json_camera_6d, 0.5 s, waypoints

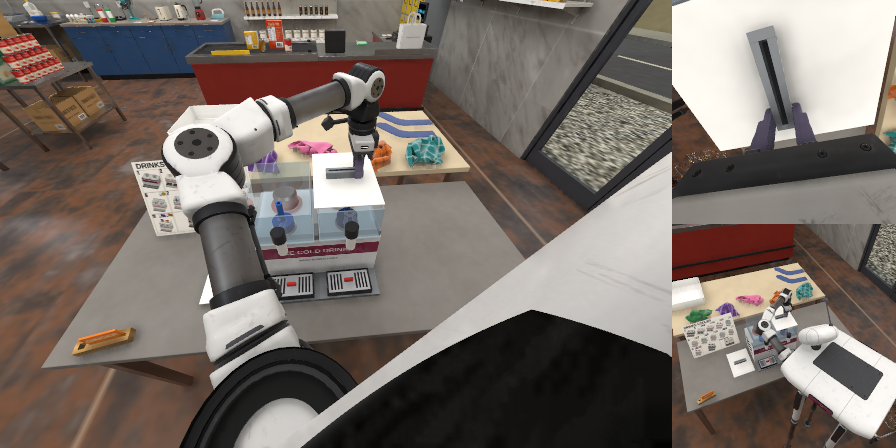R 62 -154 647, -1 66 75, -9 -75 65, 24. Base. Camera 742, 0 -67 -74
{"arm": {"position": [0.062, -0.154, 0.647], "rotation": [-0.996, 0.065, -0.066, -0.093, -0.750, 0.655], "gripper": 0.024}, "base": [0.000, 0.000, 0.000]}

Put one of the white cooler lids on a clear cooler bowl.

{"arm": {"position": [0.067, -0.143, 0.652], "rotation": [-0.995, 0.071, -0.067, -0.097, -0.752, 0.652], "gripper": 0.000}, "base": [0.000, 0.000, 0.000]}
